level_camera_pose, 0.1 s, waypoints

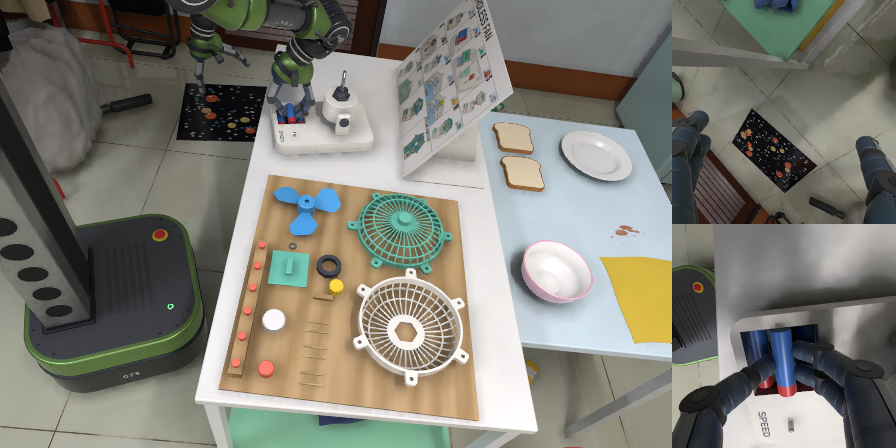R -22 738 901, 0 100 -1, 99 0 17, 12, tips 0 -15 145, 12 14 146, -12 15 146. L -227 859 1182, 32 92 22, -76 39 -52, 126, tips 0 75 145, 12 -74 147, -12 -74 147. Base. Camera 1578, 9 79 61, 99 -11 0
R495684475500600499599500517012t500500500i500500500m500500500 L443715545532592522424539448126t500500500i500500500m500500500 B500500500

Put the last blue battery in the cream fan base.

R494684475500600499599500517016t500498500i500503500m500503500 L443715545531592522424538448126 B499500500
